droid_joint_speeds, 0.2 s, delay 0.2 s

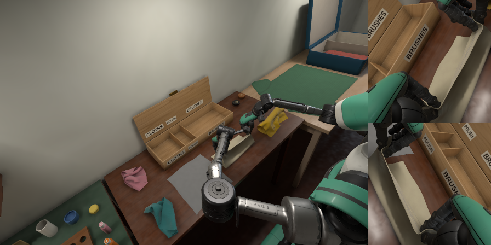R joints 60 35 -49 100 53 -84 17, 537 -106 907, -15 -9 -99, 85 50 -17, 0, tips 15 41 125, 23 51 126, 5 50 127, -12 47 122, -27 49 109. L joints 101 41 -101 98 78 -58 31, 539 86 903, -17 9 -98, -85 50 19, 0, tips 16 -43 124, 27 -51 126, 2 -49 126, -13 -47 122, -28 -49 109. Torso joints 237. Base. Camera 98 566 1692, 65 -40 -65, -62 -77 -15

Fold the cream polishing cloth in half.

[0.21, -0.32, -0.10, -0.68, 0.04, -0.08, -0.25, 1.00, 0.000, 0.000, 0.000, 0.000, 0.000, 0.000, 0.000, 0.000, 0.000, 0.000, 0.000, 0.000, 0.000, 0.000, 0.000, -0.11, -0.38, 0.02, -0.68, 0.22, -0.19, -0.38, 1.00, 0.000, 0.000, 0.000, 0.000, 0.000, 0.000, 0.000, 0.000, 0.000, 0.000, 0.000, 0.000, 0.000, 0.000, 0.000, 0.000, 0.000, 0.000, 0.00]
